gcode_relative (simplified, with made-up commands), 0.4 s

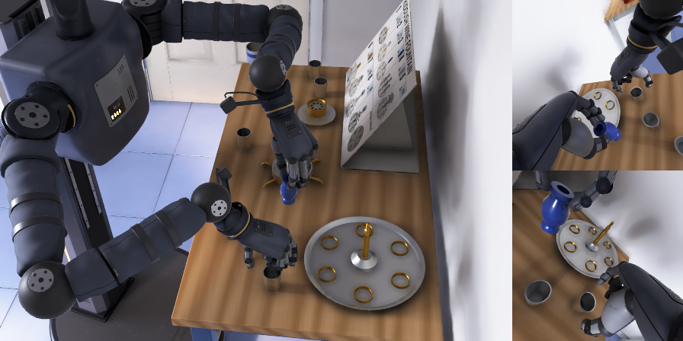R 541 -172 80, 0 1 -100, 92 39 0, 45, tips 15 5 124, 15 87 125, 6 43 74, -10 40 66, -22 39 60. L 527 -29 181, -1 0 -100, -79 61 0, 22, tips 15 -28 124, 24 -65 125, 6 -64 125, -10 -43 56, -22 -41 51. Base. Camera 853 -927 1086, -30 67 -68, 93 37 -4

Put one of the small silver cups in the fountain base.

T1 G91 G1 X-0.1 Y0.4 Z-0.2 A-0.5 B0.1 C0.1 S44.3
T2 G91 G1 X107.2 Y-11.6 Z26.1 A0.4 B0.0 C16.4 S7.2
